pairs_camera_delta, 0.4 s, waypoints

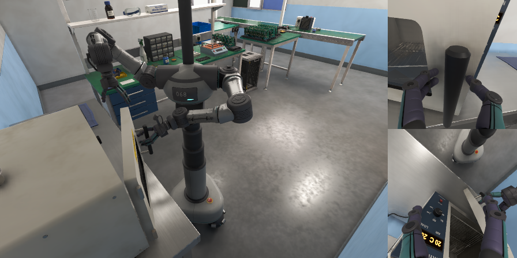R -294 -108 744, 5 79 61, 99 5 -14, 83, tips 0 -50 96, 8 49 97, -8 49 97. L -195 36 733, -86 47 -19, -45 -53 72, 38, tips 0 25 96, 8 -24 97, -8 -24 97. Camera 641, -5 -79 -61

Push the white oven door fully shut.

R: position x=+0 y=+0 z=+0 rotation rx=+0.1 ry=+0.2 rz=+0.1 | L: position x=-69 y=+18 z=-17 rotation rx=-0.3 ry=-6.5 rz=-5.0 grip=-1 thumb thumb_x=+0 thumb_y=+0 thumb_z=+0 index index_x=+0 index_y=+0 index_z=+0 middle middle_x=+0 middle_y=+0 middle_z=+0
